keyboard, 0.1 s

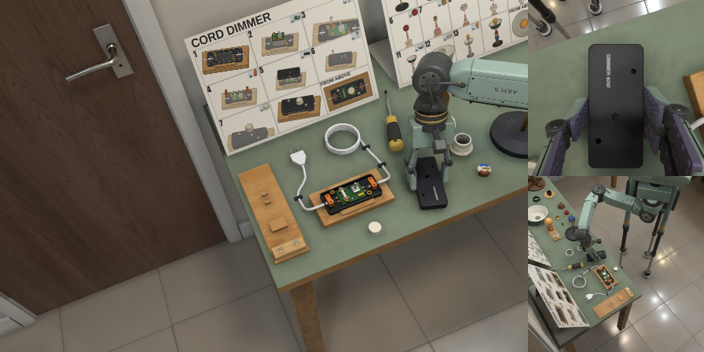R 224 938 639, 1 95 -31, -100 0 -3, 57. Base. Camera 966, -12 80 58, 99 15 0

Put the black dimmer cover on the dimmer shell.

> r15 x12
